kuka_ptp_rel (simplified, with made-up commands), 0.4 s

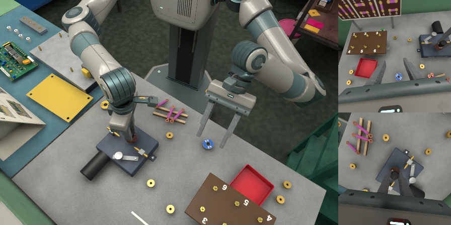R joints 88 -5 -76 58 -100 101 135, 687 107 88, 0 -1 -100, 96 27 0, 27. L joints 54 55 -28 125 -119 104 44, 613 362 159, 56 -2 -83, -4 -100 0, 64. Torso joints 568. Base. Camera 956 373 797, -48 -22 -85, -45 89 3

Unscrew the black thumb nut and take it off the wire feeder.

R: PTP_REL {A1 -0.08, A2 0.12, A3 -0.55, A4 -0.09, A5 0.65, A6 -0.46, A7 -47.57}
R: GRIP(0.0)
L: PTP_REL {A1 -0.68, A2 0.14, A3 -0.02, A4 0.20, A5 -0.39, A6 -0.50, A7 0.03}
SET_torso({t1 4.7})
